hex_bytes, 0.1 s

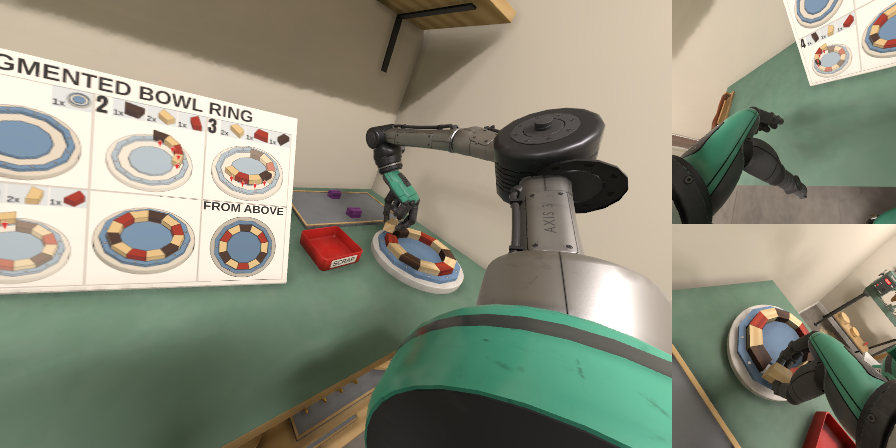R 226 246 534, 1 100 1, 81 0 -59, 22, tips 15 27 125, 23 64 126, 7 65 125, -11 43 56, -22 42 51. L -322 191 -25, 0 100 0, 78 1 -63, 96, tips 15 12 123, 21 -106 124, 4 -106 125, -13 -107 122, -28 -104 102. Base. Head -52 18. Camera 315, 12 48 87, 97 -25 0

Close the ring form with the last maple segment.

80080982A800800800EE0800800800800800800800800800800800800800800800800800800800800800000800800800800800800800800800800800800800800800800800800800800
